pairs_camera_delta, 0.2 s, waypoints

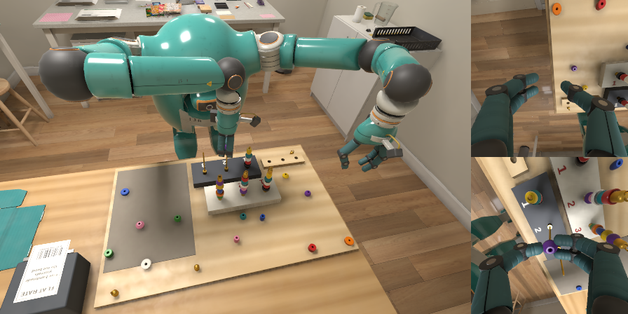R -24 -23 687, -5 67 74, -10 73 -68, 14, tips 0 -17 129, 12 14 131, -12 13 131. L 316 19 615, -4 67 74, -100 3 -8, 34, tips 0 26 145, 12 -25 147, -12 -25 146. Base. Camera 622, 5 -67 -74

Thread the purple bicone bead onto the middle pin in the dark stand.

R: position x=+0 y=+9 z=+9 grip=-3 thumb thumb_x=+0 thumb_y=+1 thumb_z=-1 index index_x=+0 index_y=-2 index_z=-1 middle middle_x=+0 middle_y=-2 middle_z=-1 | L: position x=+0 y=+0 z=+0 grip=+1 thumb thumb_x=+0 thumb_y=+0 thumb_z=+0 index index_x=+0 index_y=+0 index_z=+0 middle middle_x=+0 middle_y=+1 middle_z=+0
